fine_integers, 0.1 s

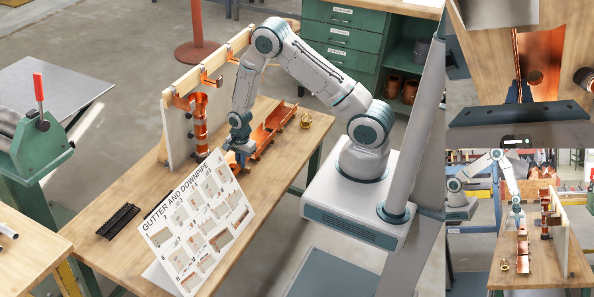R 503 -7 97, 0 0 -100, 100 0 0, 7. Base. Camera -133 1072 1211, 43 -64 -64, -85 -53 -4
50343,-651,9698,22226,22173,-51,726,0,0,0

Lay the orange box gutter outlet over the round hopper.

50657,-683,13487,22197,22149,4,39,8,0,1
